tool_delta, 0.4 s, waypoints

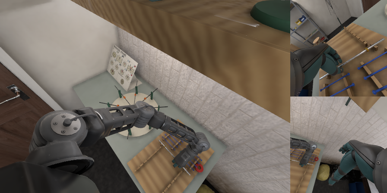R 204 339 -42, 0 100 0, 92 0 40, 96, tips 15 -12 123, 21 106 124, 4 106 125, -13 107 122. L 202 822 148, 0 100 0, 78 0 63, 16, tips 15 -32 124, 24 -62 125, 6 -62 125, -10 -40 66. Base. Camera 1640, 0 78 63, 100 0 0

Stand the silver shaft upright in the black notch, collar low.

R500500500 L501501503500500499491t500495500i500504500m500505500r500500500
